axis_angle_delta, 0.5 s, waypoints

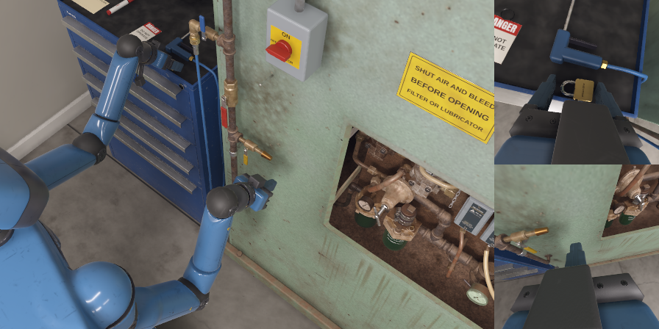R 614 -220 997, 81 -4 -59, -5 -100 0, 0. L 790 342 978, 64 5 -77, 8 -100 0, 77. Camera -27 -679 2218, 44 37 -82, 64 -77 0

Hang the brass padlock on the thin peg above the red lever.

right position: 0.0 0.0 0.0
left position: 0.0 0.0 -0.1; rotation: 0.79 -0.59 -0.18 0.1; gripper: 5.1
